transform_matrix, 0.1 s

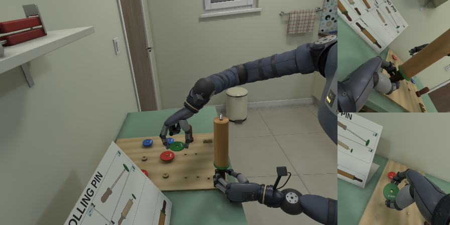R 591 -15 156, 1 31 -95, 100 3 2, 49, tips 15 12 125, 24 75 125, 7 75 125, -10 41 59, -21 41 53. L 436 18 62, 56 -82 -5, -83 -56 -2, 18, tips 15 -28 124, 24 -61 125, 6 -62 125, -10 -43 56, -22 -42 50. Base. Camera 447 639 629, 21 -87 -45, -98 -17 -11
right matrix: -0.030 1.000 0.007 0.591 0.951 0.027 0.309 -0.015 0.309 0.016 -0.951 0.156; gripper: 0.049; thumb: 0.015 0.012 0.125; index: 0.024 0.075 0.125; middle: 0.007 0.075 0.125; ring: -0.010 0.041 0.059; little: -0.021 0.041 0.053
left matrix: 0.012 -0.827 0.563 0.436 -0.057 -0.562 -0.825 0.018 0.998 -0.023 -0.054 0.062; gripper: 0.018; thumb: 0.015 -0.028 0.124; index: 0.024 -0.061 0.125; middle: 0.006 -0.062 0.125; ring: -0.010 -0.043 0.056; little: -0.022 -0.042 0.050
base: 0.000 0.000 0.000

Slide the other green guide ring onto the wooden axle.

right matrix: -0.103 0.994 -0.023 0.567 0.946 0.105 0.305 -0.016 0.306 0.010 -0.952 0.199; gripper: 0.034; thumb: 0.015 0.019 0.124; index: 0.023 0.073 0.125; middle: 0.006 0.072 0.124; ring: -0.010 0.041 0.060
left matrix: 0.016 -0.826 0.564 0.436 -0.062 -0.564 -0.824 0.018 0.998 -0.022 -0.060 0.059; gripper: 0.003; thumb: 0.013 -0.045 0.119; index: 0.022 -0.054 0.123; middle: 0.006 -0.053 0.121; ring: -0.011 -0.043 0.055
base: 0.000 0.000 -0.001
